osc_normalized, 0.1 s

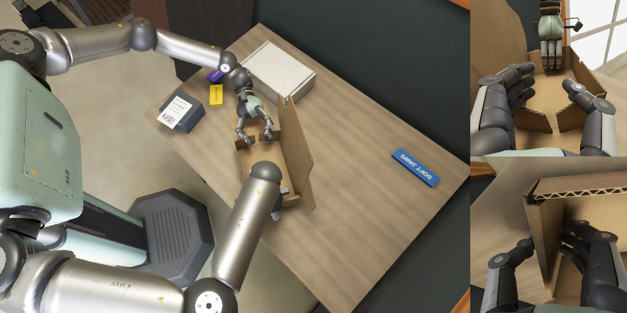R 574 -152 37, 14 0 -99, 4 100 0, 32, tips 0 -22 145, 23 27 147, 0 27 146, -23 24 147. L 585 62 96, -4 -100 -7, -97 6 -25, 41, tips 0 30 144, 23 -28 147, 0 -29 147, -23 -28 147. Base. Camera 496 -374 967, 0 41 -91, 96 -25 -11

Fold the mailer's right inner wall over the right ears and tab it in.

[0.000, -0.002, -0.003, 0.000, 0.000, 0.000, 0.56, 0.000, 0.008, 0.000, 0.000, 0.000, 0.000, 0.000, 0.000, 0.000, 0.000, 0.000, 0.000, 0.000, 0.000, 0.000, 0.000, 0.000, 0.000, 0.30, 0.000, 0.000, 0.000, 0.000, 0.000, 0.000, 0.000, 0.000, 0.000, 0.000, 0.000, 0.000, 0.000, 0.000, 0.000]
